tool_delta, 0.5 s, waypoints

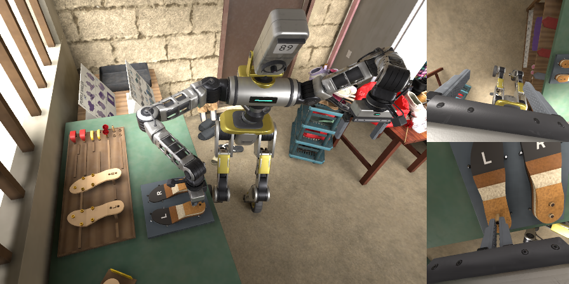R -18 912 537, 0 100 1, -30 -1 95, 7. L 497 557 591, 0 100 0, -100 0 -4, 110. Base. Camera 1787, 5 72 69, 100 -6 0

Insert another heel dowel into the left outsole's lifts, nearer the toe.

R500500522501500499493 L500500500 B500500500
